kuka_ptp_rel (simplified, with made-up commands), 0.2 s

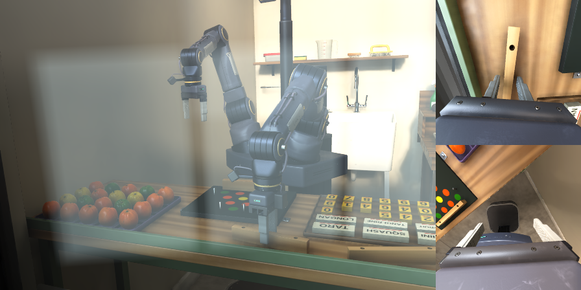R joints -33 11 -4 105 -17 74 35, 362 -107 249, 0 0 -100, 0 -100 0, 110. L joints 30 52 1 53 -20 66 -90, 559 504 27, 0 0 -100, -93 -38 0, 36. Torso joints 532. Base. Camera 1179 1177 443, -57 -80 -20, -81 59 -5

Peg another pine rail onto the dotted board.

L: PTP_REL {A1 0.10, A2 0.21, A3 -0.04, A4 0.25, A5 -0.03, A6 -0.48, A7 0.04}
L: GRIP(2.7)
